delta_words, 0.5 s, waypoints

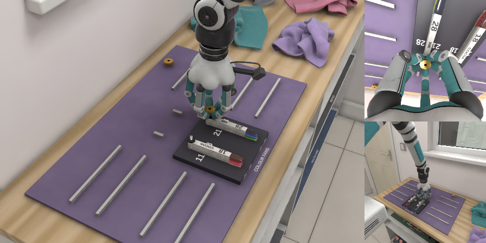R 67 648 766, 0 100 0, -93 0 -36, 20, tips 0 -17 146, 17 -6 146, 11 15 146, -11 15 146, -17 -6 145. Base. Camera 713, 0 67 74, 100 -1 0

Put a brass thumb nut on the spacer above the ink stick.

R near 1 cw 61 close 14t500515491i481509488m488480487r511480487l519507487 B500500500
